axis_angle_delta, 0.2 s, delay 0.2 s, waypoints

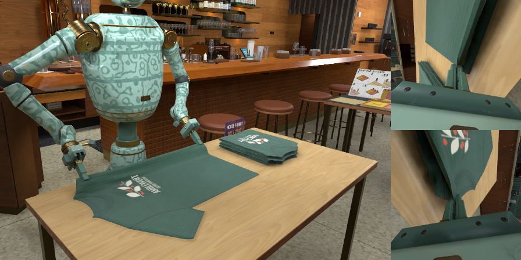R 234 -396 54, 76 -9 -64, 64 -7 77, 4. L 307 212 55, 76 -9 -65, -64 7 -76, 3. Base. Camera 1234 -978 597, -60 74 -30, 77 63 3

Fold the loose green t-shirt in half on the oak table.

right position: 4.2 -0.6 3.7; rotation: -0.19 -0.98 -0.07 0.2; gripper: 0.0
left position: 4.2 -0.5 3.7; rotation: -0.33 0.93 0.16 0.6; gripper: 0.0
